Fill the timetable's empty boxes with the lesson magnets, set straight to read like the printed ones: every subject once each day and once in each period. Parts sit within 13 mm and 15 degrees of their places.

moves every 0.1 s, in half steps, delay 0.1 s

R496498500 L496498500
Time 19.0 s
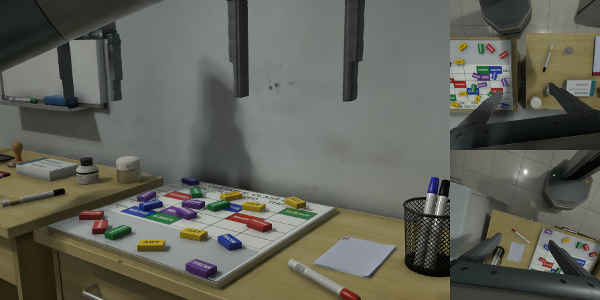C513 R521520404500600500412500548128e523471321 L427532531500600500412500548128e347477503

B504503500
B514512500
L498500502 B526522500
R495498510 B534530501
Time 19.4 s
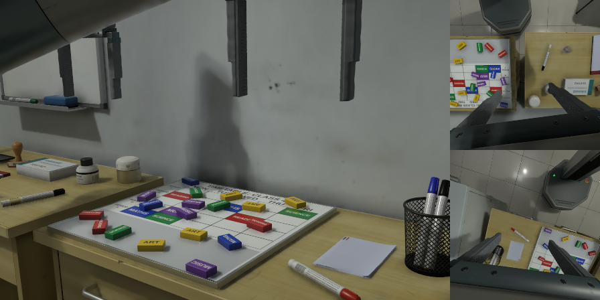C513 R519520413500600500412499548128e522471329 L425532540500600500412500548128e345477510

B537532501
B534529501
B525521500
B511510500
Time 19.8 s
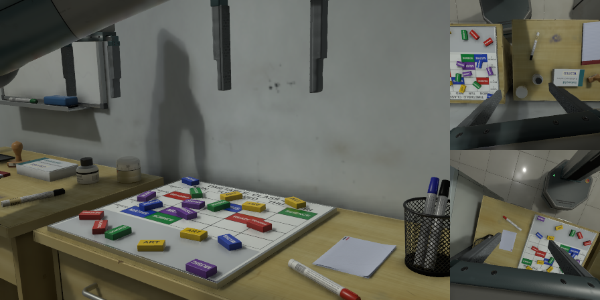C513 R515520432500600499412500548128e518472347 L421533558500600499412500548128e341476529

hold
hold
hold
hold
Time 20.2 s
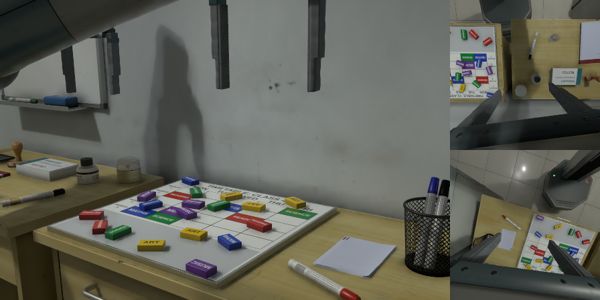C513 R515520429500600500412500548128e518472347 L421532556500600500412500548128e341476529

R497498508 L495506508
hold
hold
hold
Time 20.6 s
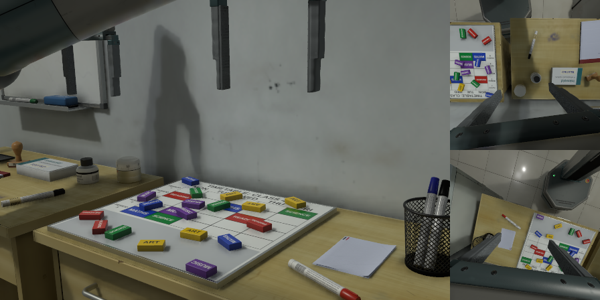C513 R515519431500600500412500548128e518471348 L421532557500600500412500548128e341477529

hold
hold
hold
hold
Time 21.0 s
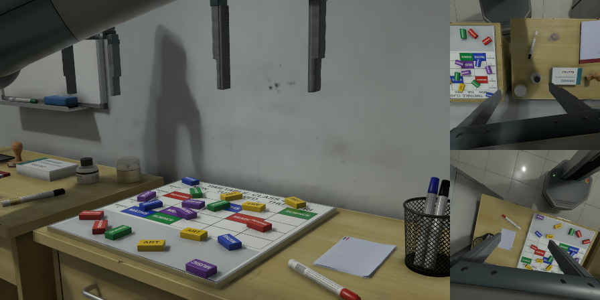C513 R515520431500600500412500548128e518471348 L421532557500600500412500548128e341477529

R482500497500504500460e504506504
R462508495500508500460e506514504
R434534493500514500460
R412564491500518500468
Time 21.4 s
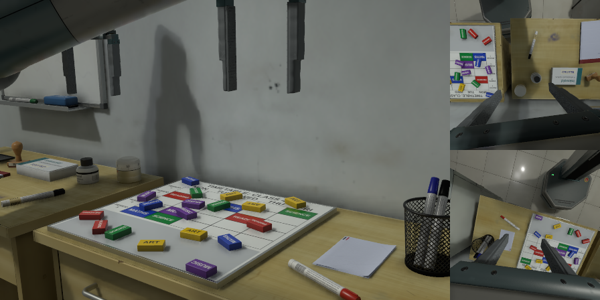C513 R510521430500600500414500551077e518473348 L421532557500600500412500548128e341477529

R408596490500520500500
R416620491500518500500
R432636492500516500500e512536505
R446644494502512500500e511538507
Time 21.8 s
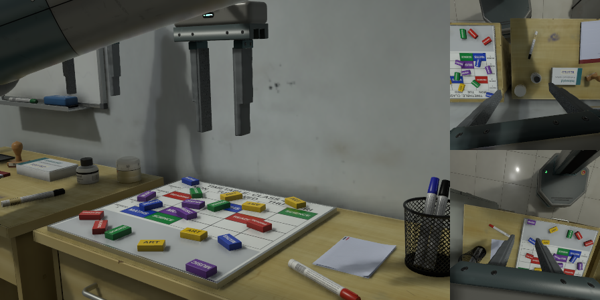C513 R496543429501600499421501561056e520479348 L421532557500600500412500548128e341477529

R458646497502510502500e511536515
R466648497502506502500e512538519
R476648498e514540525
R482640497502502500500e511538531
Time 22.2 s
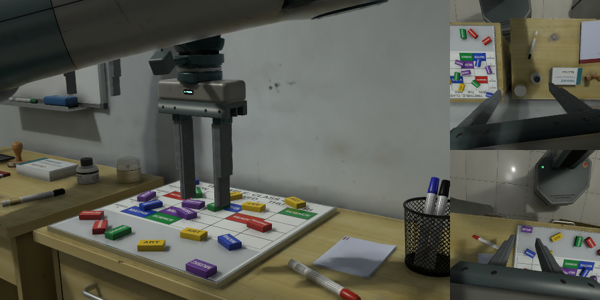C513 R491566428500600500423500564056e522485350 L421532557500600500412500548128e341477529

R488612497e510536527
R492576497e509538515
R496540500
hold
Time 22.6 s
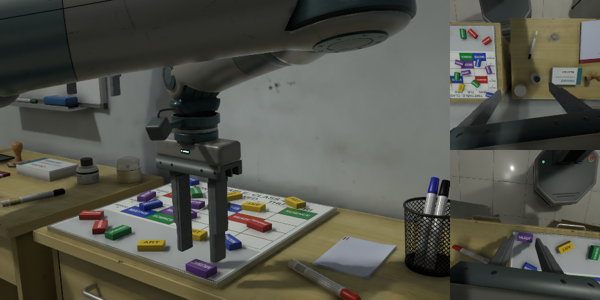C513 R490582428500600500424500564056e523491353 L421532557500600500412500548128e341476529

hold
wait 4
R496496498
hold
hold
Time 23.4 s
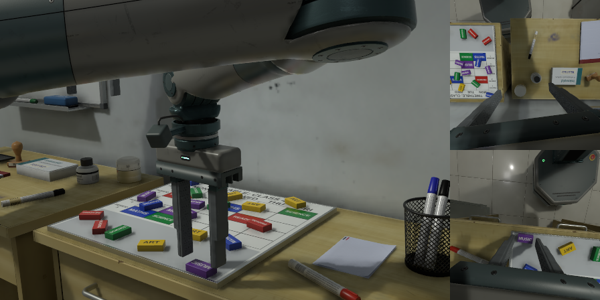C513 R490582428500600500424500564056e523492353 L421532557500600500412500548128e341476529

R496496500
hold
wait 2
R498510500
R498520500
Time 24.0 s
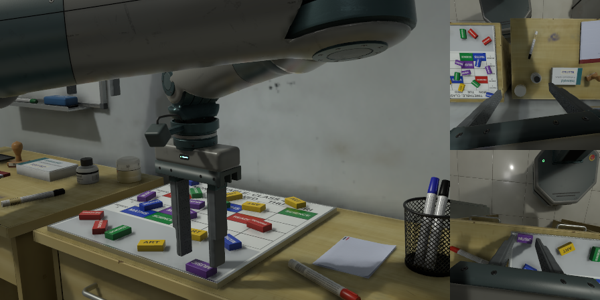C513 R489583428500600501424500564056e524492353 L421532557500600500412500548128e341476529

R498524500e503514510
R498520500500502500493e503516506
Re501518506
R498504500
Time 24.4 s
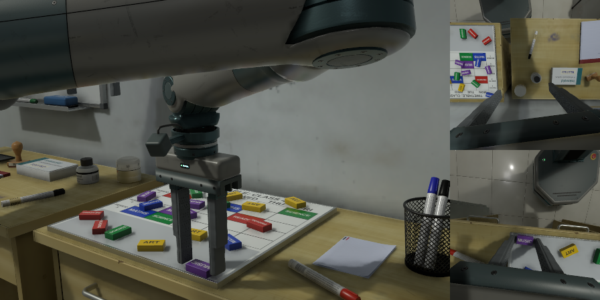C513 R489586428500600500424500565049e524494354 L421532557500600500412500548128e341476529

hold
R498498500500500500492
hold
R498494500e500506506
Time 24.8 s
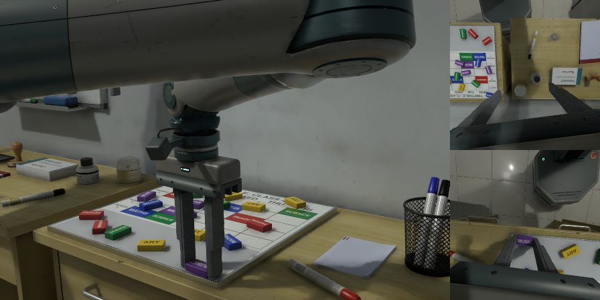C513 R490587428500600500424500565044e524495354 L421532557500600500412500548128e341476529

R496478500e500506494
R498462500500498500500e499508494
R503460506500486500500e500502498
R511470517500470500500
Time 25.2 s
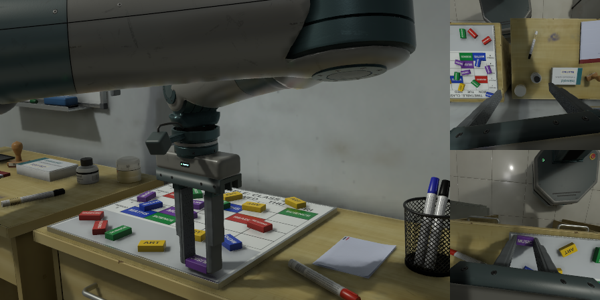C513 R490583428500600500424500564044e524496353 L421532557500600500412500548128e341477529

R523480536500438500500
R538484553500410500500
R547486564500388498500e506480555
R552488571500378498500e505478563
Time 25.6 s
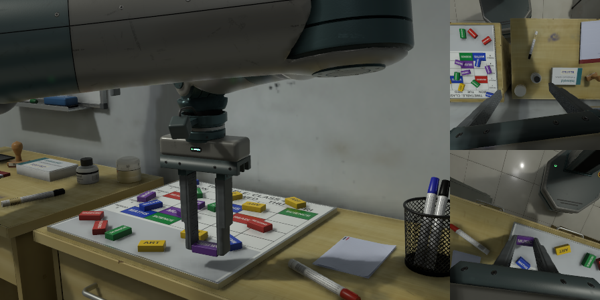C513 R495580436499600500403500523044e525494358 L421532557500600500412500548128e341477529

R552490571500376498500e505482563
R550490570500376498500e503482564
R550494570500378500500
R550496570500378500500
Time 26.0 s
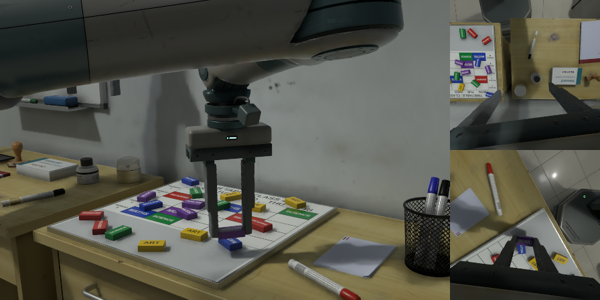C513 R503579447500600500408500461044e525491368 L421532557500600500412500548128e341476529

R550496570502378500500
R551498568502378498500e499498560
R551500568502378498500e497496564
R551502568502378498500e494496570
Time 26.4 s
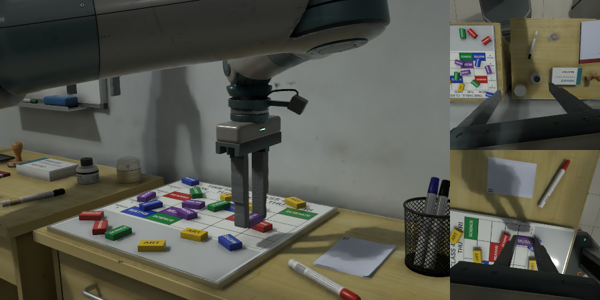C513 R512578459499600500456499410044e525491378 L421532557500600500412500548128e341476529

R550504570500378498500
R550504570500378498500
R551506568502378498500
R549510568502378500500e490518573
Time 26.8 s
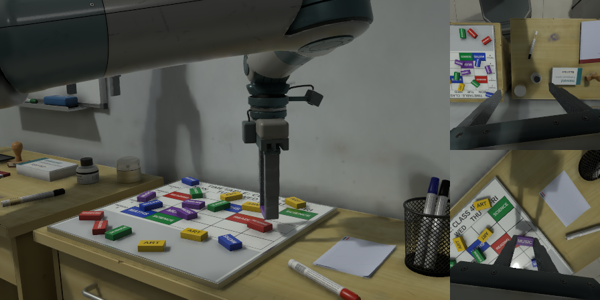C513 R521580471500600499526499403044e524492390 L421532557500600500412500548128e341477529

R543510560502392500500e489514565
R532510547502418498500
R520506528502448498500
hold
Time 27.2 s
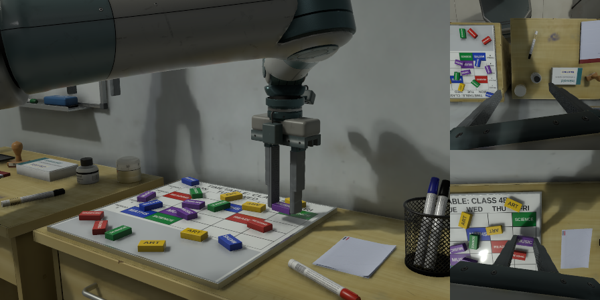C513 R528582481499600500575500434044e522494398 L421532557500600500412500548128e341477529

hold
R498498500
hold
hold
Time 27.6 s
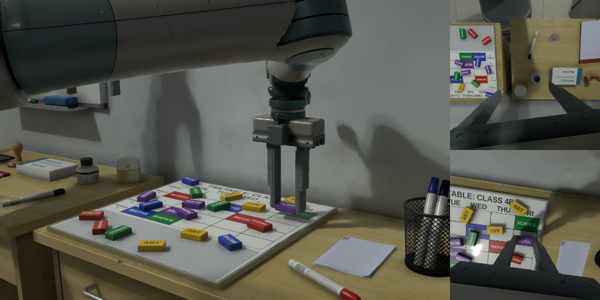C513 R529582482500600500579500439044e522494399 L421532557500600500412500548128e341476529

R496510500
R494520500
R494522498498502500500
R496518500
hold
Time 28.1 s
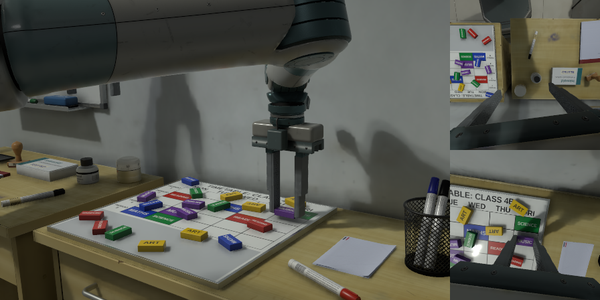C513 R528586482500600500579500439044e522496400 L421532557500600500412500548128e341477529

R498504500500500498506
hold
hold
hold
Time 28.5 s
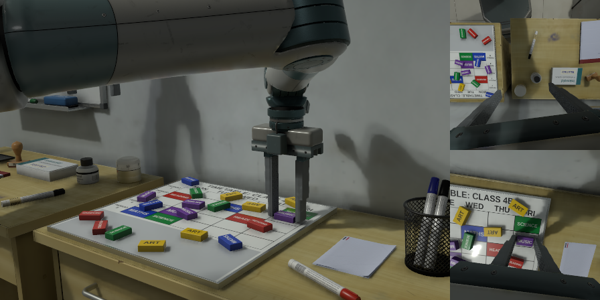C513 R529587482500600500579499439050e522496400 L421532557500600500412500548128e341477529

R498494498
R498476498
R496458498
R487458493500504500500
